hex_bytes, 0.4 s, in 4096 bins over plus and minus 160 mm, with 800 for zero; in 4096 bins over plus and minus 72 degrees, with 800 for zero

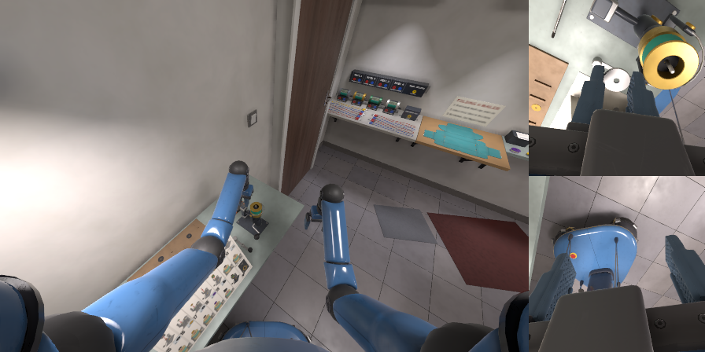R 235 728 392, 0 100 0, 100 0 -2, 94. L -101 730 515, 0 100 0, 96 0 -28, 26. Base. Camera 962, 0 72 69, 100 0 0

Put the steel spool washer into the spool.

80080080080080080000089EA758318007FF81CC8B800800800
